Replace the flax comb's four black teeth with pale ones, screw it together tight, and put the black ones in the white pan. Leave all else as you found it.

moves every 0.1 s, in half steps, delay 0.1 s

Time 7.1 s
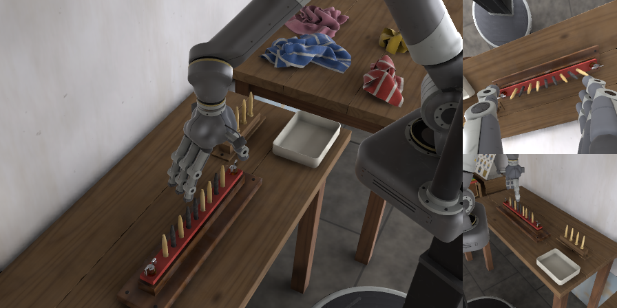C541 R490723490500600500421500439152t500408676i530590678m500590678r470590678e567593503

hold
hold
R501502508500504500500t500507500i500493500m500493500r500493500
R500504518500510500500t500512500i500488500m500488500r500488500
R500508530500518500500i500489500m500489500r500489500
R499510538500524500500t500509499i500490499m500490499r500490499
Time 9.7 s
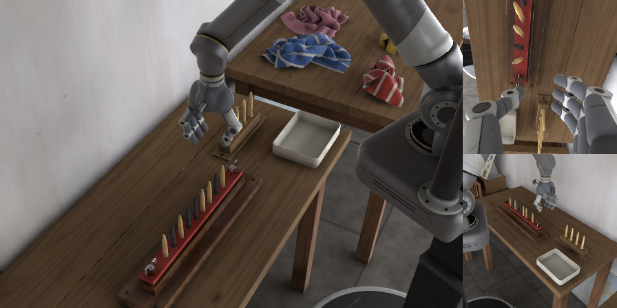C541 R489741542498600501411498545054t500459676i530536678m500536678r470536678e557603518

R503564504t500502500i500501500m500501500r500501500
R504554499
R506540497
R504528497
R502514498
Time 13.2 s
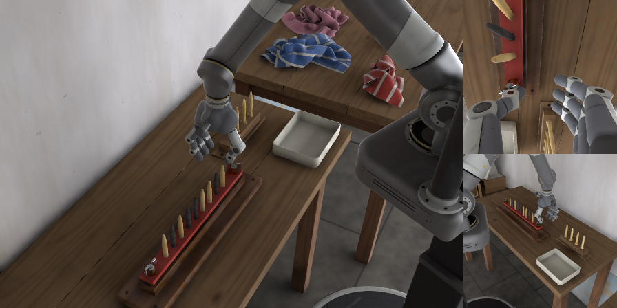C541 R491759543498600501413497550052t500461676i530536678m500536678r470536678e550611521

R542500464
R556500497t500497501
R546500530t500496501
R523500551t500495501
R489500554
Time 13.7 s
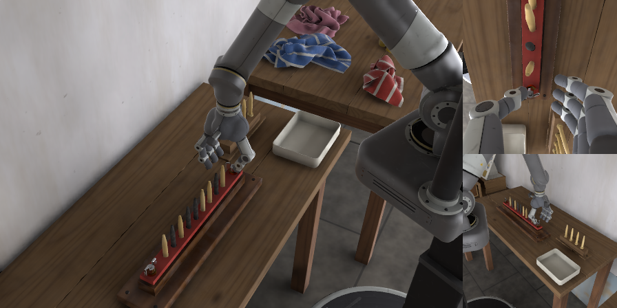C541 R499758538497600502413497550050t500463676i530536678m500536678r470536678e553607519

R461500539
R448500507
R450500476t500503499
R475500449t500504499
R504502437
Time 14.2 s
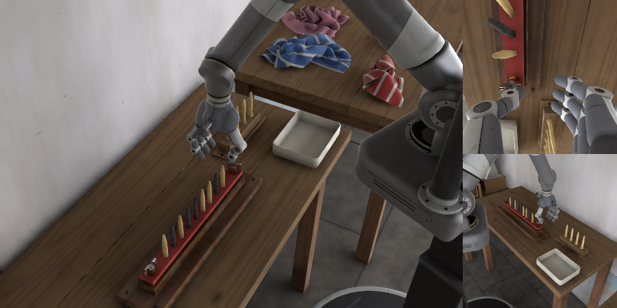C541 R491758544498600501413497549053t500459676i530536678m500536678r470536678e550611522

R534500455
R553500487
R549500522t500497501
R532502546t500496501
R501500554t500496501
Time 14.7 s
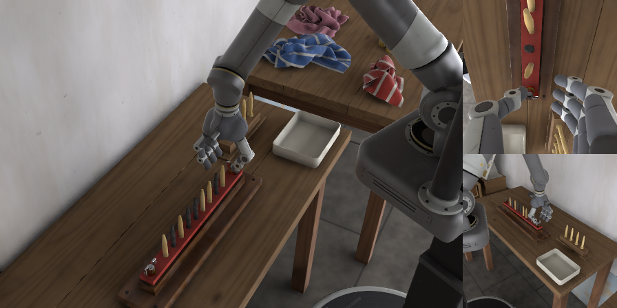C541 R499758537497600502413497550049t500463675i530536678m500536678r470536678e553607518

R470500546
R452500516t500501500
R448500487t500503500
R464498456t500504500
R487502435t500504500
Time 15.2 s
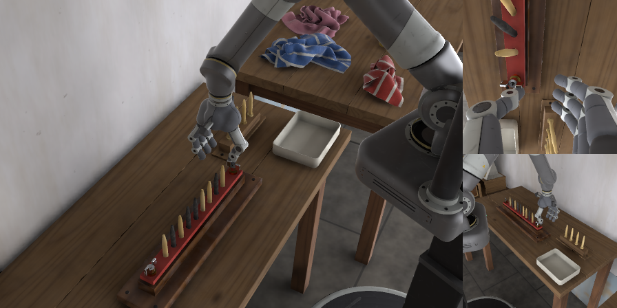C541 R492758545498600502413497550054t500458676i530536678m500536678r470536678e551611522

R515502446
R532500470t500499500
R531498492t500499500
R524500501
R518502500t500499500
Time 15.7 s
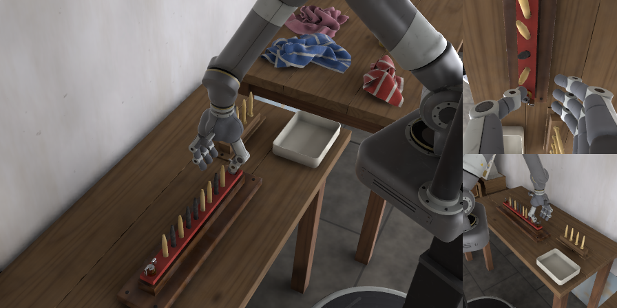C541 R495758535497600502413497550050t500463676i530536678m500536678r470536678e552608517

R514500496
R515500494
R520500495
R522500501
R521500507
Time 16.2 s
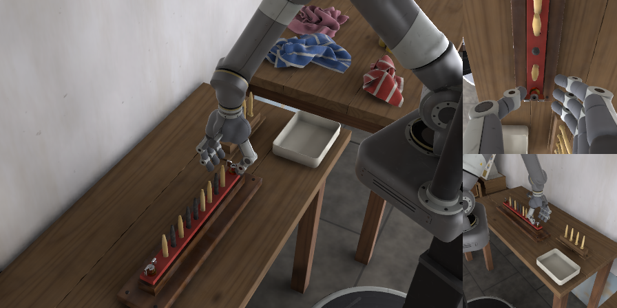C541 R500758534497600502413497550051t500462676i530536678m500536678r470536678e554606517

R515500508
R507500507
R503500504
R500500502
hold
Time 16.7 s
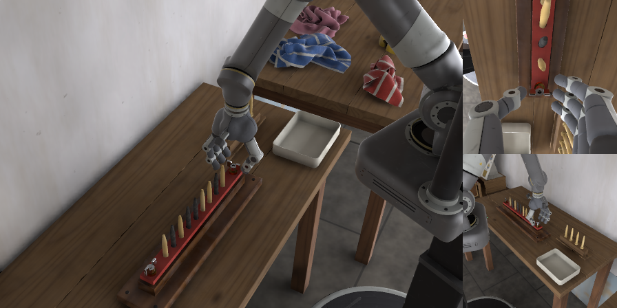C541 R504758536497600502413497550051t500462676i530536678m500536678r470536678e555605518

hold
Rt500505500i500496500m500496500r500496500
R500498498500498500500i500495500m500495500r500495500
Rt500506500i500495500m500495500r500495500
Rt500506500i500495500m500495500r500495500
Ri500495500m500495500r500495500
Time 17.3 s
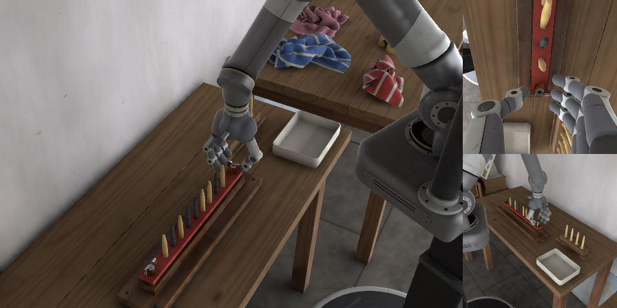C541 R503758535497600502413497549041t500467676i530531678m500532678r470531678e555605518

Rt500503499i500499500m500499500r500499500
Rt500506498i500499499m500497499r500499499
R500498500t500509497i500498499m500495499r500498499
R500486500
R495472505t500509498i500497500m500493499r500497500
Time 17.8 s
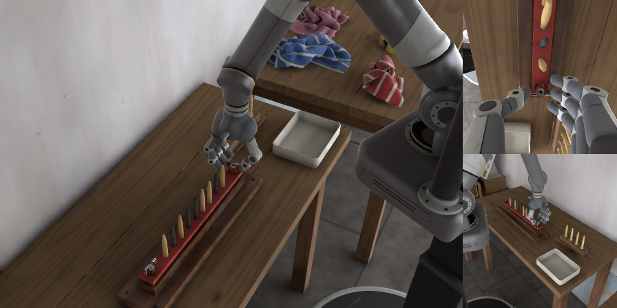C541 R504758535497600501413497549038t500470675i530528677m500531678r470528677e555605518

R470474518i500497500m500491498r500497500
R442484532
R419502541i500498500r500498500
R410516538t500505499m500492498
R409530514t500504499i500501500r500501500
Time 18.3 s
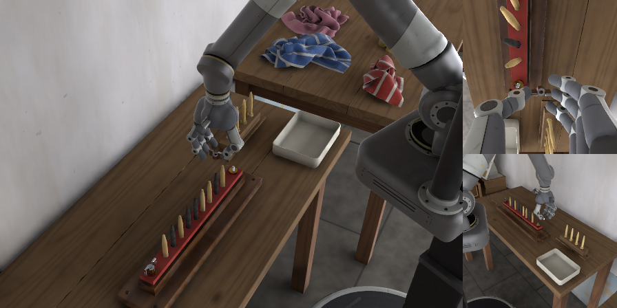C541 R489754542498600501413497549037t500472675i530524677m500532679r470524677e553608520

R411544485t500503499m500493498
R422556460t500502499i500502500r500502500
R434562446t500502500
R456570455500502502500t500503499m500492498
R474574471t500506499i500499500m500492498r500499500
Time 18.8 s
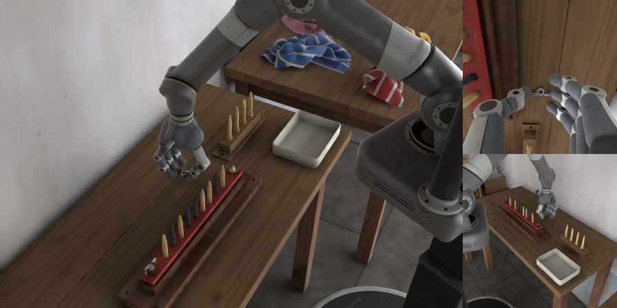C541 R468768535498600501413498549038t500470676i530526677m500532678r470526677e537626518

R488560487m500492498
R497538496t500507498
R502516500
Rt500505499m500493499
Rt500504499i500501500r500501500
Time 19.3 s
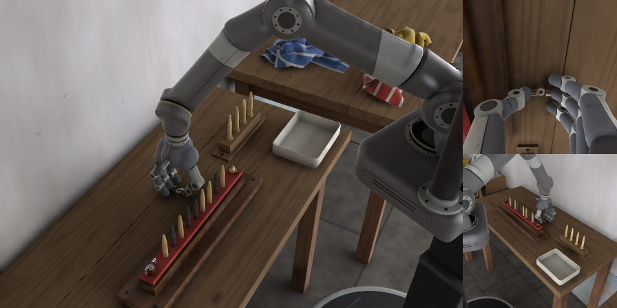C541 R466780533498600501414497550037t500471676i530525677m500532678r470525677e531637517

hold
Rt500503499m500495499
Rt500501500i500499500m500498500r500499500
Rt500499500i500501500m500501500r500501500
R500500500t500498500i500502500m500502500r500502500
Rt500497500i500504500m500503500r500504500
Rt500495500i500505500m500504500r500505500
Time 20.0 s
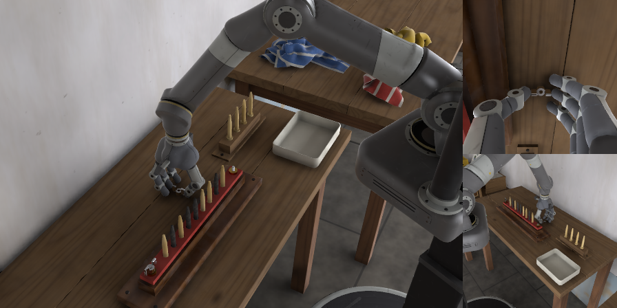C541 R466780533497600501413497550041t500469676i530527677m500534679r470527677e531636517

Rt500493500i500508501m500505500r500508501
Rt500494500i500507501m500502500r500507501
Rm500500499
Ri500503500r500503500
hold
hold
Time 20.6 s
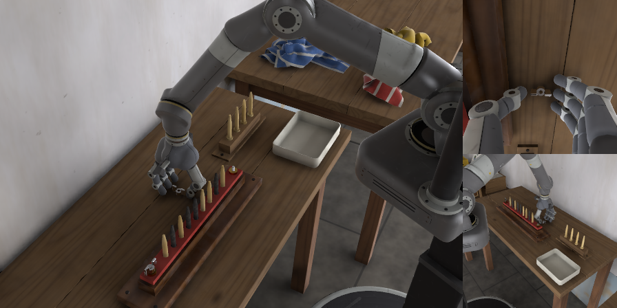C541 R466780533497600501413497550051t500462676i530536678m500537678r470536678e531636517

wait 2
R500496500
R500480500
R499460496
R489444479
R478440456
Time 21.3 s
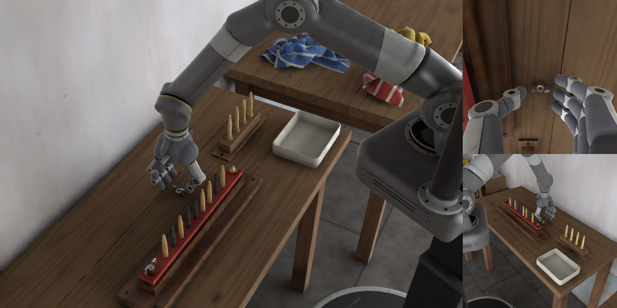C541 R465774532497600501414497550052t500462676i530536678m500537678r470536678e533633516

R465452432
R459470417
R454480411
R454480411
R454478411
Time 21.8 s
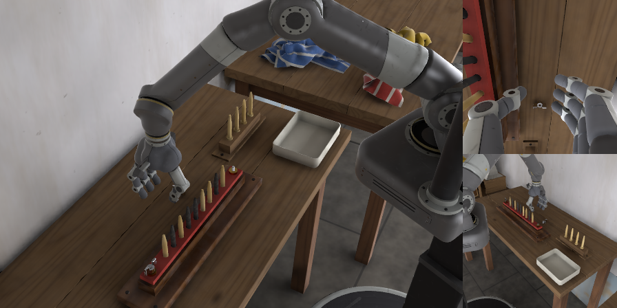C541 R455763511498600501414497550052t500462676i530536678m500537678r470536678e532630505

R456478411
R456480411
R454480411
R454480411
R458478411
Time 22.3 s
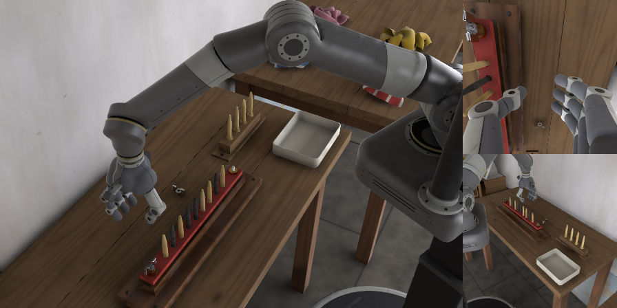C541 R442757487498600501414497550052t500462676i530536678m500537678r470536678e528636491

R470480409
R484482409
R509496418
R527512432
R523524461
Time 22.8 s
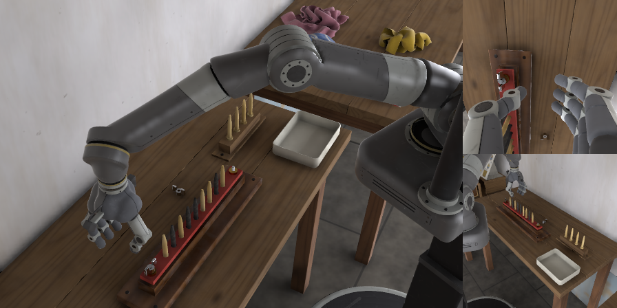C541 R438754463498600502414497550052t500462676i530536678m500537678r470536678e527642478

R510530487
R504522499500500500500
hold
hold
hold
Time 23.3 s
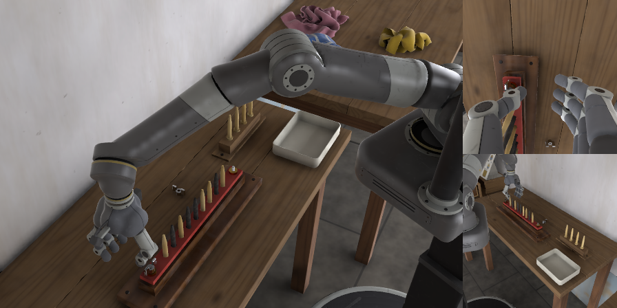C541 R441759459497600502413497550052t500462676i530536678m500537678r470536678e528642475

R498500488
R499500474
R504500467
R512500470
R525500475
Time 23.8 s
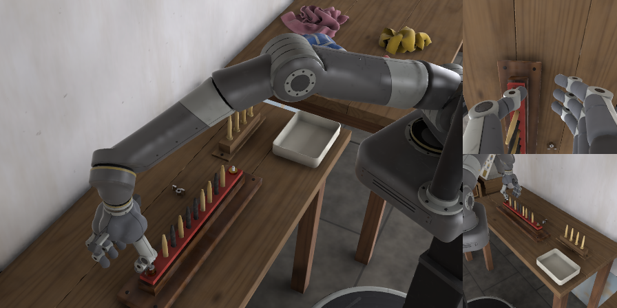C541 R441759454497600502413497550050t500463676i530536678m500537678r470536678e528643472

R536500481t500497500
R546500500
R549498520
R528498543t500496501
R499498557
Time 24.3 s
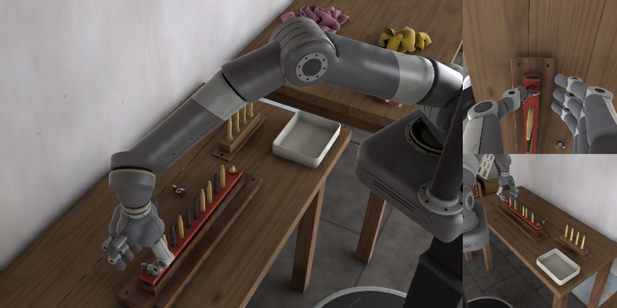C541 R451759453497600502413497550052t500461676i530536678m500537678r470536678e532634471

R470500546
R451500523
R450500488t500504499
R462500459t500506499
R485500433t500509499
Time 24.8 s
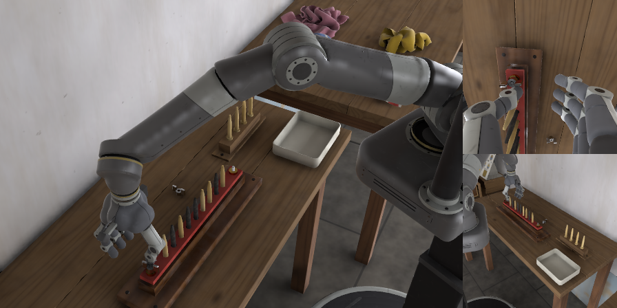C541 R444759461499600503413498549058t500456676i530536678m500537678r470536678e528640476

R520502435
R551500471
R556496511
R536498542t500497501
R507500556t500496501
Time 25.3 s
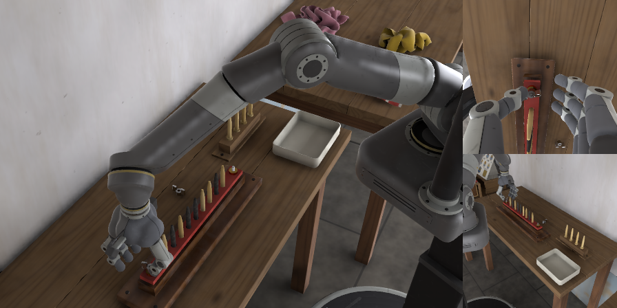C541 R451759453497600502413497550049t500464675i530536678m500537678r470536678e532635471

R476500551
R454498532
R447500499t500502499
R455500468
R482500442t500504499
